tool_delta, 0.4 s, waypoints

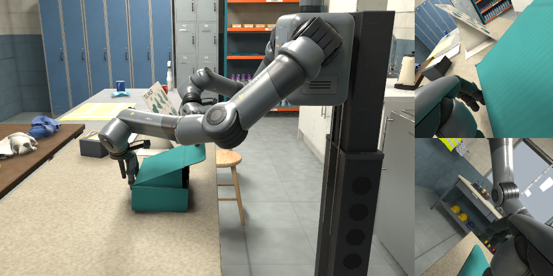R -23 350 1145, -1 90 -43, 22 -42 -88, 84, tips 16 -4 123, 28 96 125, 6 97 124, -17 97 121. L -246 487 1153, 9 99 6, 12 5 -99, 67, tips 16 -5 124, 27 -88 125, 6 -89 125, -16 -89 121. Base. Camera 1325, 0 29 96, 100 0 0

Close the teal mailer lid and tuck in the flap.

R526471571500500501499t501500501i500500500m500500500r500500500 L499500501501500501501t500500500i500500500m500500500r500500500 B500500500
